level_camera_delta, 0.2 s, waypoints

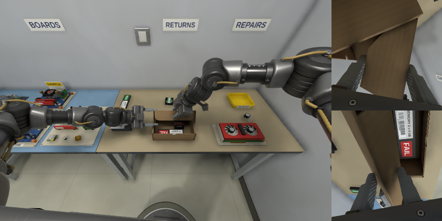R 48 475 425, -38 90 24, 0 25 -97, 34. L -56 517 431, 88 37 29, -1 -60 80, 63. Base. Head 4 47. Camera 640, 0 73 68, 100 0 0

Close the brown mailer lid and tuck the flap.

R501504504509500500493 L501500499500501500494 B500500500 E499500
